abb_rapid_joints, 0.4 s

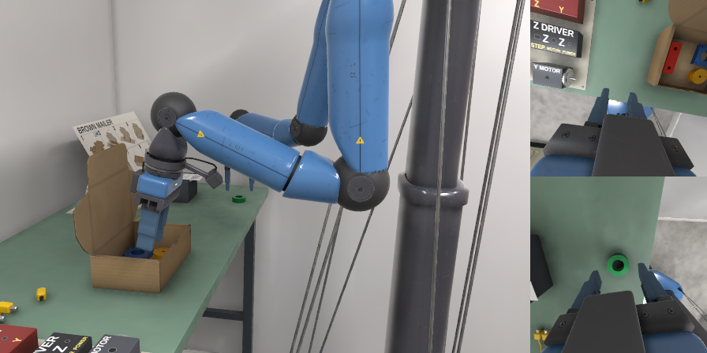R joints 44 10 83 -4 -86 33, 385 -536 54, 3 -13 -99, -97 -22 0, 68. L joints 2 -13 127 0 -102 0, 388 225 161, 21 1 -98, 2 -100 0, 35. Torso joints 824. Base. Camera 73 984 478, 14 -96 -24, -99 -15 3
T_ROB_R: MoveAbsJ [44.3,9.8,83.0,-4.1,-86.4,32.7], vmax, fine, tool0;
T_ROB_R: g_MoveTo 68.0;
T_ROB_L: MoveAbsJ [1.6,-12.8,126.5,-0.1,-101.6,-0.2], vmax, fine, tool0;
T_ROB_L: g_MoveTo 34.7;
Set_torso [823.6];
Set_base [0.0,0.0,0.0];

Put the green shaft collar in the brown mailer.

T_ROB_R: MoveAbsJ [44.7,11.2,74.5,-4.1,-79.1,32.9], vmax, fine, tool0;
T_ROB_L: MoveAbsJ [1.7,-12.9,126.6,0.0,-101.6,-0.3], vmax, fine, tool0;
